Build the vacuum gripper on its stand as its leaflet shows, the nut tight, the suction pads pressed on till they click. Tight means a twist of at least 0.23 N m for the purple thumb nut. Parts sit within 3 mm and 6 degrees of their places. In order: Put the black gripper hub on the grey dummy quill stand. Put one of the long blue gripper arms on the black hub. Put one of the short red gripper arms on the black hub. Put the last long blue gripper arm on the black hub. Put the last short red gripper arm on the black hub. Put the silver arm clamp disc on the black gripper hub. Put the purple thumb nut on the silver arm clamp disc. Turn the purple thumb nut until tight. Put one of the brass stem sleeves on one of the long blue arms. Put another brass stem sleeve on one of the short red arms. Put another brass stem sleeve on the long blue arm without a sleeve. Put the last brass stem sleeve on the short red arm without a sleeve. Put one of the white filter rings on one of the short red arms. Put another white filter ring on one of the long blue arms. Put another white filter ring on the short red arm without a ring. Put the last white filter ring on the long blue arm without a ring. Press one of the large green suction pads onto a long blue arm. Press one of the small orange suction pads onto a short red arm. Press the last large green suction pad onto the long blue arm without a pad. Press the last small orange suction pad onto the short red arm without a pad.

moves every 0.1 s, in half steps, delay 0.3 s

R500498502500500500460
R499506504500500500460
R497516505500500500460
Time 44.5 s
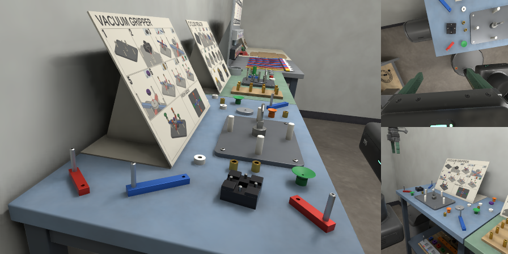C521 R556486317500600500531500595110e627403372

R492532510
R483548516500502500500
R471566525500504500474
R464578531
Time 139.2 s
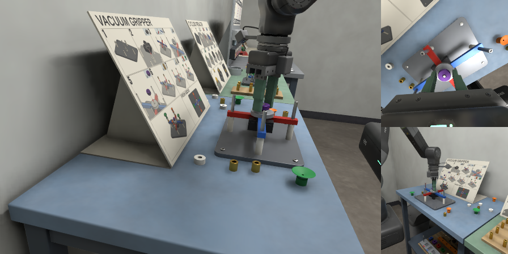C521 R545542400500600500554500584039e600410387

R502500500500386502500
R502500500500386502500
R502498500500386500500
R502498500500388500500
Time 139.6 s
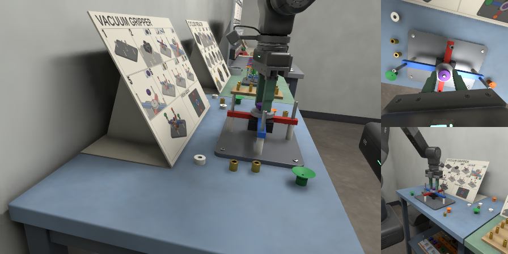C521 R545542401500600500474501596039e600410387

R500500500500388500500
R502500502500386502500
R502498502500386502500
R502498500500386500500
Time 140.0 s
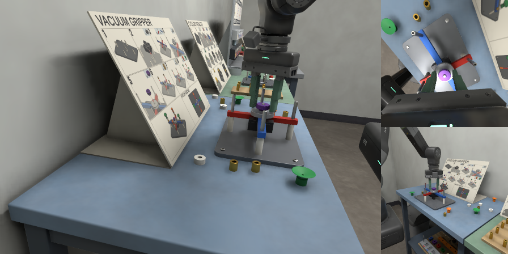C521 R545542400500600499411500545039e599410387

R502500500500386500500
R500500500500386500500
R502498502500388502500
R502498500500388502500
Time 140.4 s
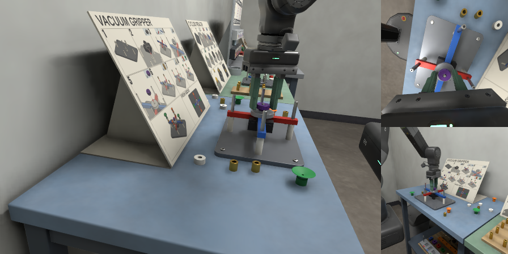C521 R545542400500600500404500474039e600410387

R502498500500394500500
R500500500500432500500
hold
hold
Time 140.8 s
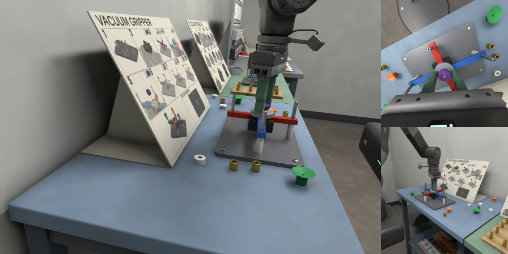C521 R545542400500600500455500411039e600410387

R502498502500500500500
hold
hold
R502500500500500500480
hold
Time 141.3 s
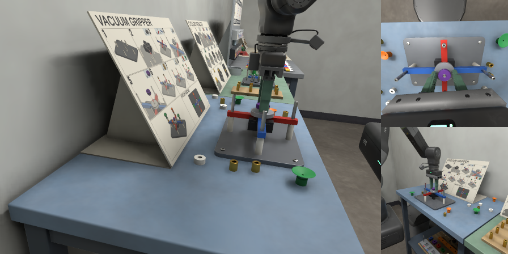C521 R545542401500600500484500401039e600410387

hold
hold
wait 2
R502498500500508500500
R502498500500548500500
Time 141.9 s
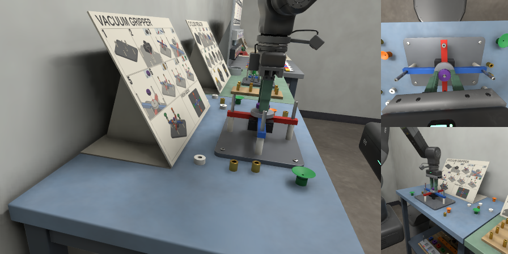C521 R545542400500600500484500401029e600410387

R502498500500588500500
R502498500500608500500
R502498500500614500500
R502498500500614500500
R502498500500614500500
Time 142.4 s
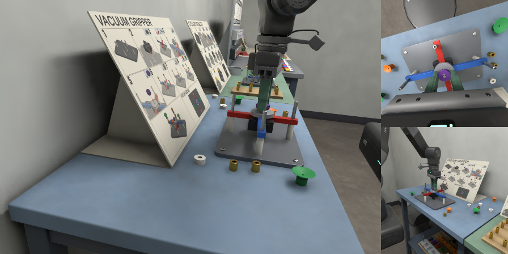C521 R545542400500600500444500417029e600410387

R502498500500614500500
R502498500500614500500
R502498500500614500500
R502498500500614500500
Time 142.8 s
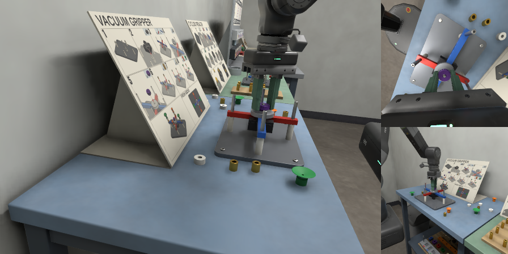C521 R545542400500600500403500477029e600410387

R502498500500612500500
R502498500500612500500
R502498500500614500500
R502498500500614500500
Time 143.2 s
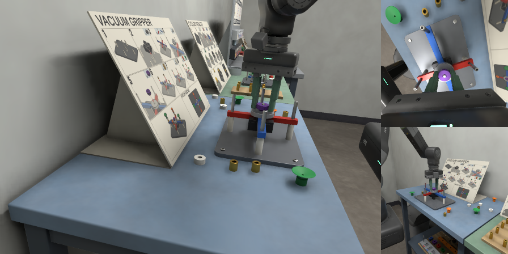C521 R545542400500600500418500557029e600410387

R502498500500614500500
R502498500500614500500
R502498500500614500500
R502498500500614500500
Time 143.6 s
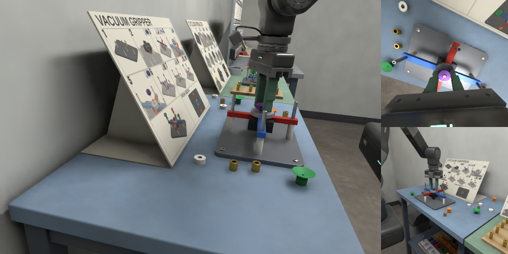C521 R545543400500600500497500600029e600410387

R502498500500614500500
R502498500500614500500
R502498500500614500500
R502498500500612500500
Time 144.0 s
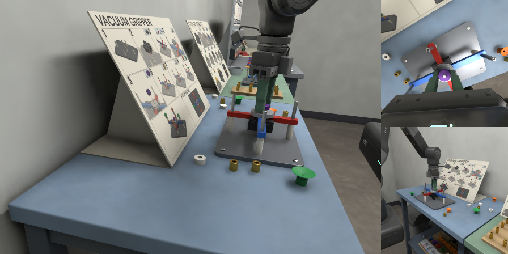C521 R545543400500600500573500569029e599410387

R502498500500612500500
R502498500500614500500
R502500500500614500500
R502500500500614500500
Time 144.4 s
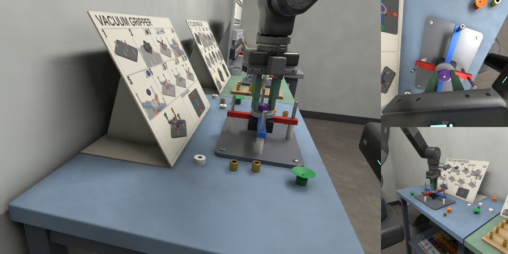C521 R545543400500600500600500493029e599410387

R502500500500614500500
R502500500500606500500
R502498500500568500500
hold
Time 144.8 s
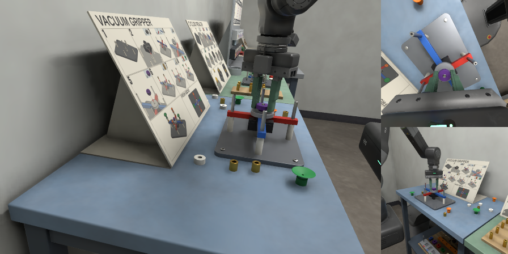C521 R545543400500600500561500421029e599410387

hold
hold
R502498500500500500514
R502498500500500500510
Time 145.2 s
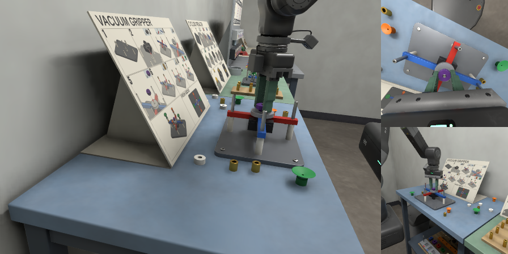C521 R545543400500600500525500403029e599410387

hold
hold
R502500500500474500500
R502500502500430500500
R502500502500398500500
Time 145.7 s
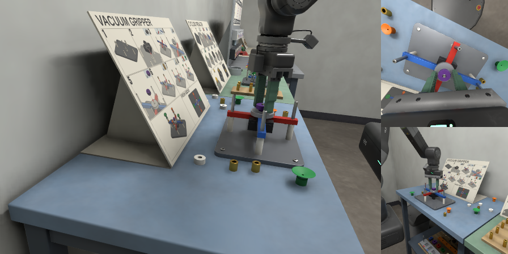C521 R545543400500600500525500403039e599410387

R500498500500386500500
R500498500500384500500
R502500500500384500500
R502500502498384500500
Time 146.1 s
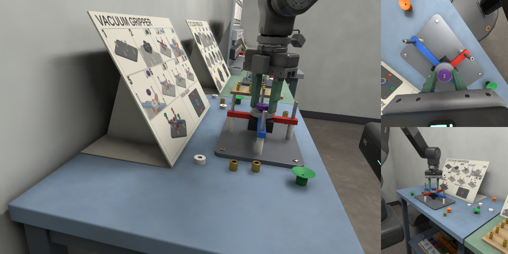C521 R545543400500600500571500430039e599410387

R502498502498384500500
R502498500500386500500
R502500500500386500500
R502500500500384500500
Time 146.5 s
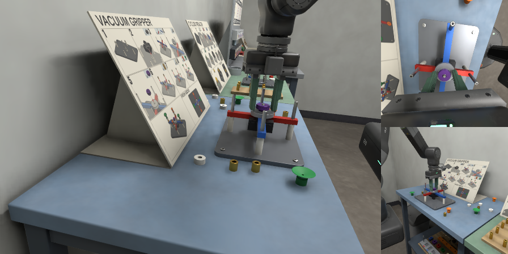C521 R545543401500600500598500519039e599410387

R500498502500384500500
R500498500500384500500
R502500500500386500500
R502500500500386502500
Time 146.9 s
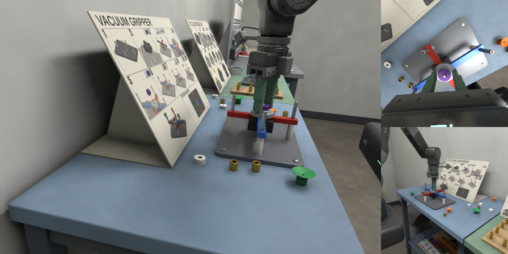C521 R545543400500600500560500580039e599410387

R502498502500384502500
R502498502500384500500
R502500500500386500500
R502500500500386500500
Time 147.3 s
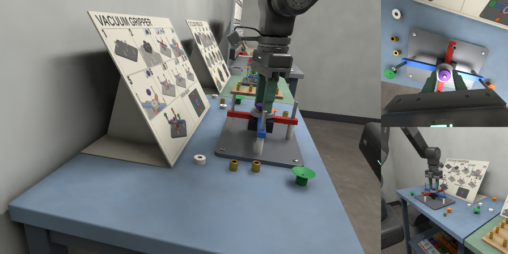C521 R545543400500600500479500598039e599410387

R502498500500384500500
R500498500500384500500
R500500502500384502500
R502500502500384502500
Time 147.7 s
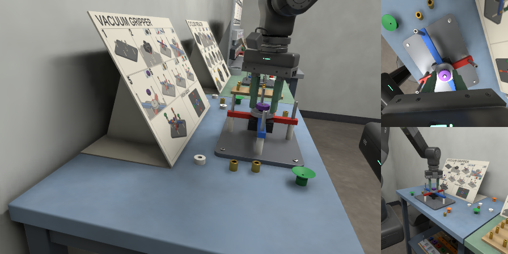C521 R545543400500600500408500539039e599410387

R502498500500386500500
R502498500502386500500
R502500500500384500500
R502500500500410500500
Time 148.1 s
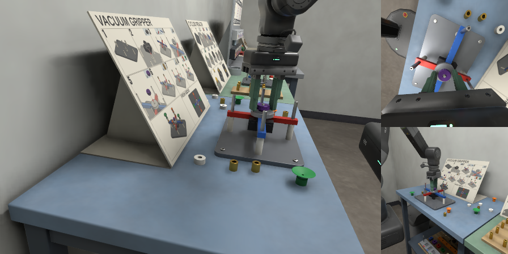C521 R545543400500600500410500457039e599410387

R500498502500456500500
hold
hold
R502500500500500502500
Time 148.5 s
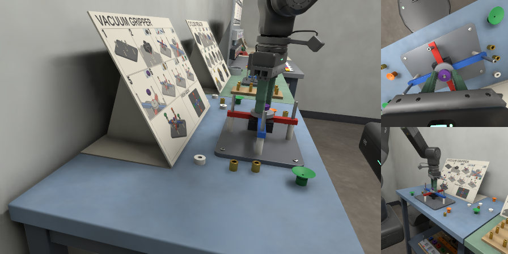C521 R545543400500600500452500412039e599410387

hold
hold
R502498500500500500480
hold
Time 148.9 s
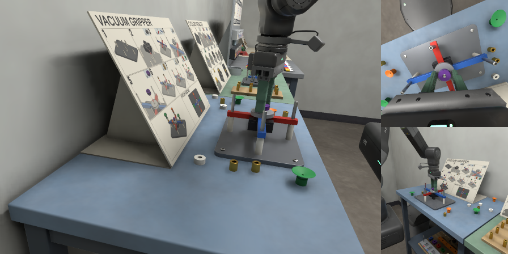C521 R545543400500600500452500412039e599410387

hold
hold
hold
hold
R502500500498526500500
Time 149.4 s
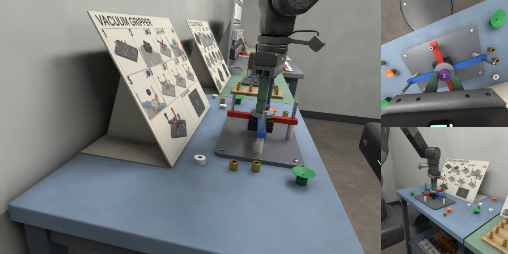C521 R545543400500600500452500412029e600410386

R502500500498574500500
R502500500498608500500
R502500500498618500500
R502500500498618500500
R502500500500620500500
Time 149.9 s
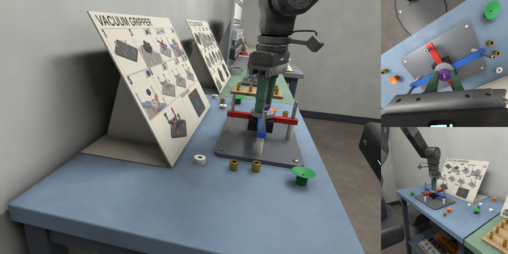C521 R545543400500600500425500434028e600410387

R502500500500620500500
R502500500500620500500
R502500500500616500500
R502500500500610500500
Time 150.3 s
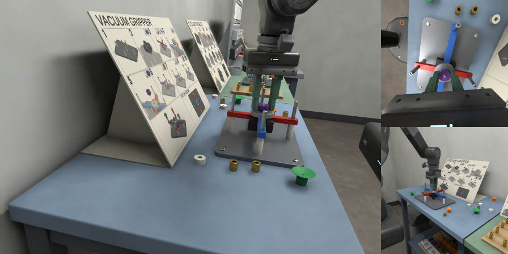C521 R545543400500600500401500516028e599410387

R502500500500604500500
R502500500500600500500
R502498500498596500500
R502498500498592500500
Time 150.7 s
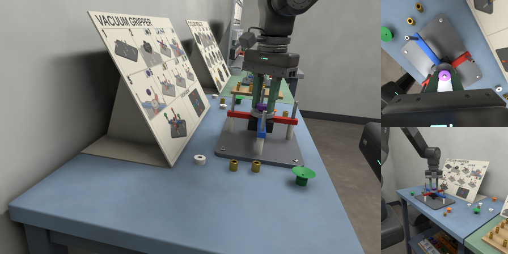C521 R545543400500600500445500583028e599410386

R502498500500590500500
R502498500500588500500
R502498500500584500500
R502500500500582500500
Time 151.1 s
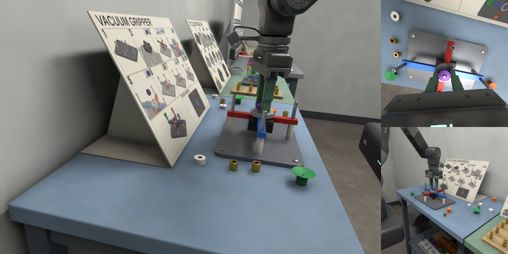C521 R545543400500600500509500600029e599410387

R502500500500578500500
R502500500500576500500
R502498500500560500500
R500498500500530502500
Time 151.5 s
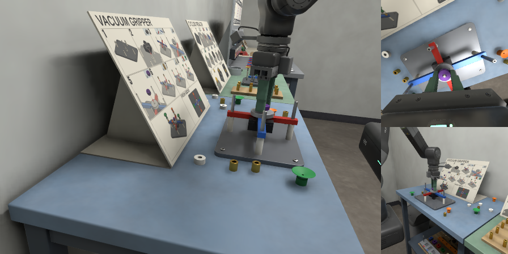C521 R545543400500600500559500581029e599410387

hold
hold
R502498502498500500515
R502498502498500500514
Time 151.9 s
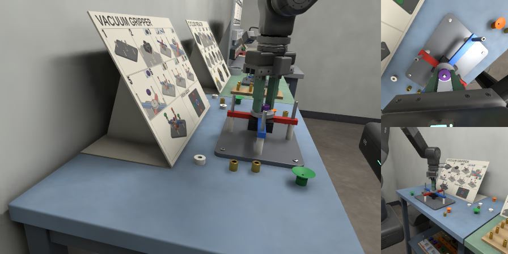C521 R545543400500600500586500551029e599410386

hold
hold
hold
R500500500
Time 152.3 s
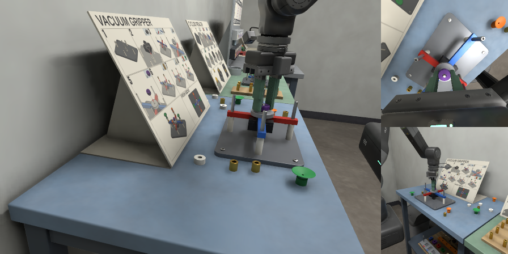C521 R545543400500600500586500550028e599410387

R500498500
R502490500
R502478498500498500500
R494466491500486500500
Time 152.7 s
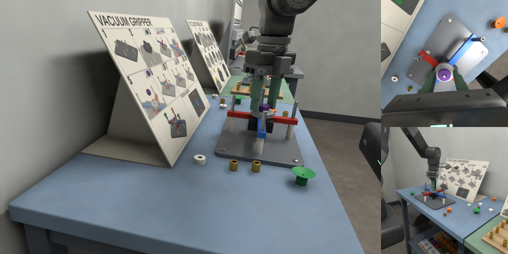C521 R545543400500600499586500550042e599410387

R484458481500470500500
R470472466500450500500
R459494454500436500500
R454512449500430500500
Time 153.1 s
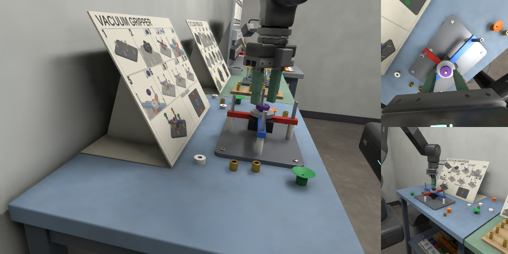C521 R544536398500600500580500559042e604408386

R456520448500428500500
R459526446500426500500
R464530440500426502500
R477536435500428502500
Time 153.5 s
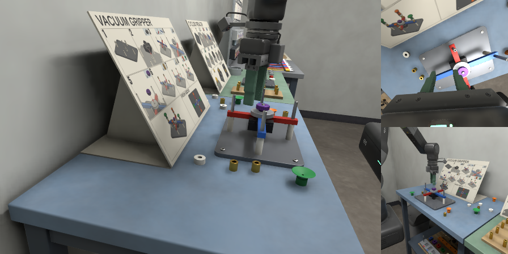C521 R535537389500600500548500588042e600410383

R490538435498428500500
R505536438498432500500
R516532443498436500500
R525526454500444500500
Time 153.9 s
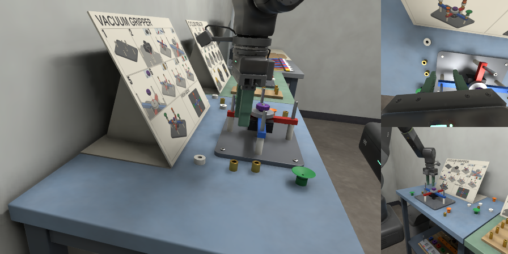C521 R529544376500600500496500600042e591415376

R527520463500454500500
R525514474498464500500
R521512483498472502500
R514512491500482500500
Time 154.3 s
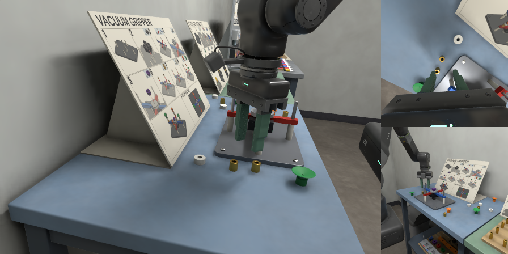C521 R532551364501600500449500586042e588418368

R505510497500492500500
hold
R502500502
hold
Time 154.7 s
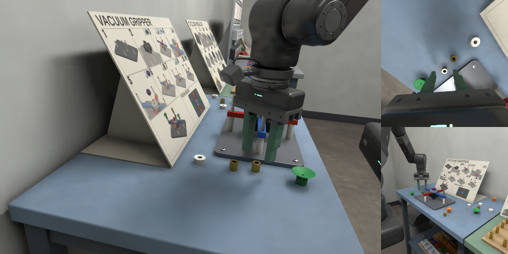C521 R535554361500600500437500578042e588419366

hold
R502506502500500500486
R503514503
R503524503
R502526502
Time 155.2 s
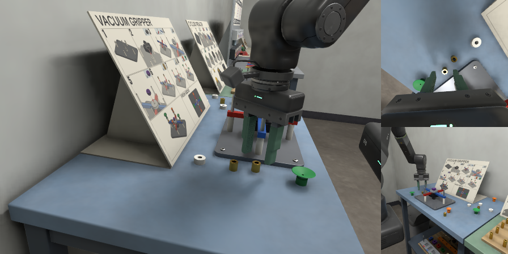C521 R535555361500600500437500578042e587419365

R502520502
R500512502
R500506502
hold
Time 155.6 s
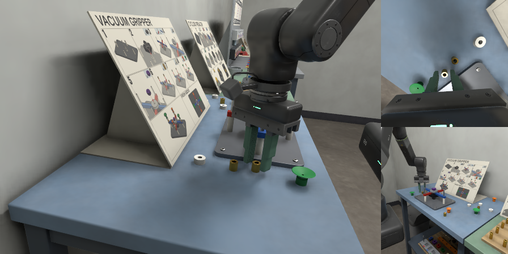C521 R535559361500600500437500578028e584421364

hold
hold
R502498502500500500480
hold
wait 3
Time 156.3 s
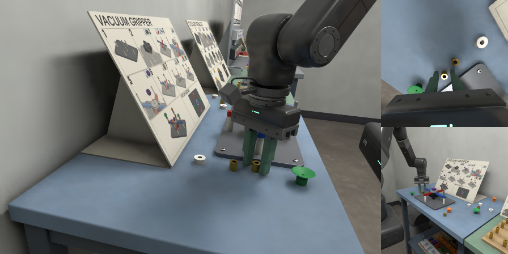C521 R535561362500600500437500578028e583422364

hold
R502494500
R502484500
R502464502500500500504
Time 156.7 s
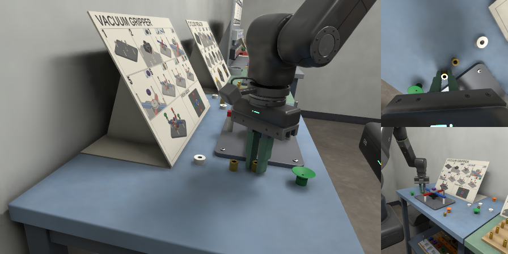C521 R535561362500600500437500578014e583422364

R503442505
R505424511
R508412517
R510410525
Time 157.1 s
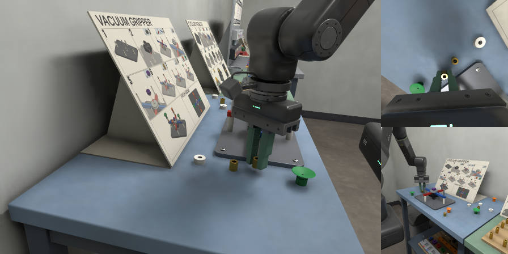C521 R535556362500600500437500578014e588419366

R511420532
R513436538500500500500
R513454542
R515476538
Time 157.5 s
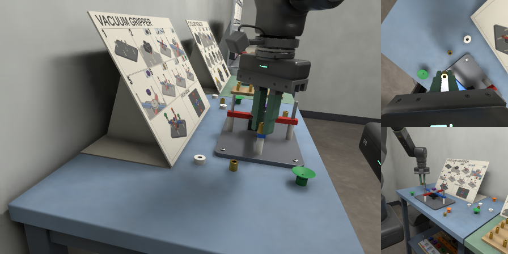C521 R536540365500600500437500578014e598412371

R510498528
R506512517
R504514507
R502508502
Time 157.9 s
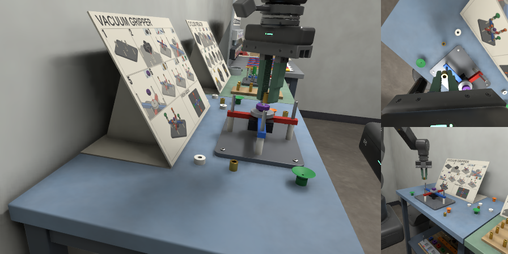C521 R539530373500600500437500578014e606408377

hold
R500500502
hold
hold
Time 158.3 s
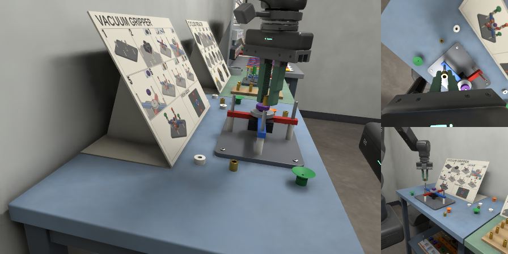C521 R539532375500600500437500578014e605408377

R502506500
R502512500
R502514502
R500514502
R500516502
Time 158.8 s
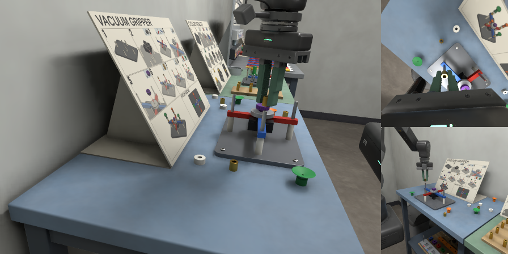C521 R539533375500600500437500578014e604409377

R502520502
R502524502
R502528500
R502530500
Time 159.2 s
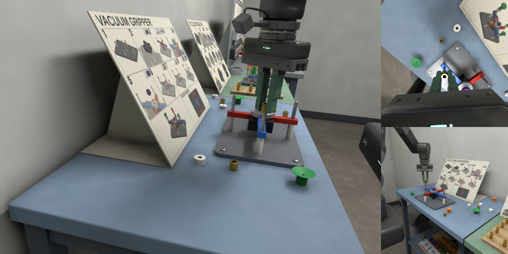C521 R539537375500600500437500578014e601410376

R502528502
R500520502
R500512502
hold
